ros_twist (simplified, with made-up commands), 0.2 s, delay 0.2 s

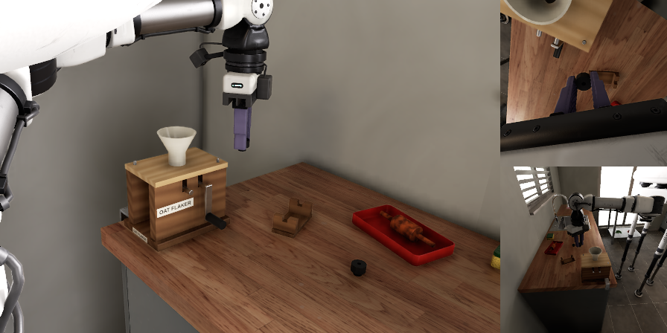R 850 -13 988, 0 -1 -100, 99 12 -1, 22. Base. Camera 102 -248 1261, 89 26 -38, 30 -95 5

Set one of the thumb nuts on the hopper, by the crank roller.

twist: {linear: {x: 0.004, y: 0.060, z: -0.013}, angular: {x: 0.00, y: 0.01, z: 0.69}}
gripper: {position: 0.000}
cmd_vel: {linear: {x: 0.000, y: 0.000}, angular: {z: 0.00}}
